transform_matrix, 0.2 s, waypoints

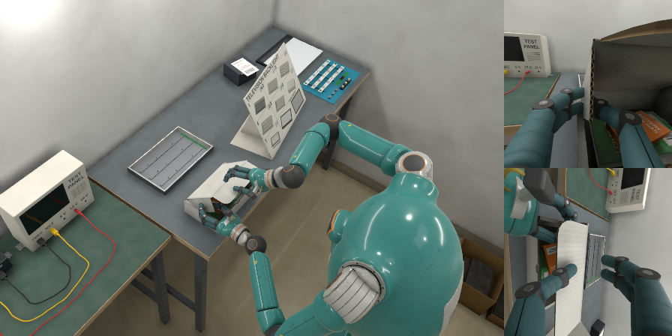R 533 31 202, 79 16 -59, 58 12 81, 34, tips 0 -25 144, 12 27 146, -12 26 146. L 593 100 94, 99 -15 -8, -15 -99 0, 0, tips 0 3 143, 12 -11 147, -12 -11 144. Base. Camera 46 828 1386, 30 -57 -76, -83 -56 9
right matrix: -0.204 0.576 0.792 0.533 0.979 0.124 0.163 0.031 -0.004 0.808 -0.589 0.202; gripper: 0.034; thumb: 0.000 -0.025 0.144; index: 0.012 0.027 0.146; middle: -0.012 0.026 0.146
left matrix: 0.079 -0.151 0.985 0.593 -0.015 -0.989 -0.150 0.100 0.997 -0.003 -0.080 0.094; gripper: 0.000; thumb: 0.000 0.003 0.143; index: 0.012 -0.011 0.147; middle: -0.012 -0.011 0.144
base: 0.000 0.000 0.000

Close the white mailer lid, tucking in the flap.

right matrix: -0.205 0.757 0.621 0.555 0.979 0.168 0.119 0.032 -0.014 0.632 -0.775 0.163; gripper: 0.045; thumb: 0.000 -0.036 0.146; middle: -0.012 0.027 0.146
left matrix: 0.079 -0.154 0.985 0.592 -0.018 -0.988 -0.153 0.101 0.997 -0.006 -0.081 0.095; thumb: 0.000 -0.020 0.128; index: 0.012 0.015 0.134; middle: -0.012 0.005 0.137
